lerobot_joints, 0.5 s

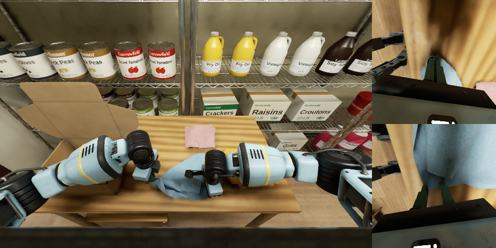R joints 72 29 -98 106 -120 78 -17, 348 -94 819, 1 0 -100, 99 17 1, 30. L joints 57 34 -68 113 57 -98 149, 369 138 887, 0 -1 -100, 98 -18 0, 2. Torso joints 510. Base. Head 0 44. Camera 105 0 1439, 72 0 -69, 0 -100 0
{"right_j1.pos": 71.9, "right_j2.pos": 28.6, "right_j3.pos": -97.6, "right_j4.pos": 106.1, "right_j5.pos": -120.0, "right_j6.pos": 77.7, "right_j7.pos": -17.3, "right_grip.pos": 28, "left_j1.pos": 57.5, "left_j2.pos": 34.3, "left_j3.pos": -67.9, "left_j4.pos": 112.6, "left_j5.pos": 57.2, "left_j6.pos": -97.9, "left_j7.pos": 148.8, "left_grip.pos": 2, "t1.pos": 509.7, "forward.pos": 0.0, "left.pos": 0.0, "turn_left.pos": 0.0, "pan.pos": 0.1, "tilt.pos": 44.0}

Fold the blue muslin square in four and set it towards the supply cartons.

{"right_j1.pos": 71.2, "right_j2.pos": 28.3, "right_j3.pos": -97.9, "right_j4.pos": 105.1, "right_j5.pos": -120.6, "right_j6.pos": 77.0, "right_j7.pos": -17.6, "right_grip.pos": 28, "left_j1.pos": 57.5, "left_j2.pos": 34.3, "left_j3.pos": -67.9, "left_j4.pos": 112.5, "left_j5.pos": 57.2, "left_j6.pos": -97.9, "left_j7.pos": 148.8, "left_grip.pos": 3, "t1.pos": 509.7, "forward.pos": 0.0, "left.pos": 0.0, "turn_left.pos": 0.0, "pan.pos": 0.1, "tilt.pos": 43.9}
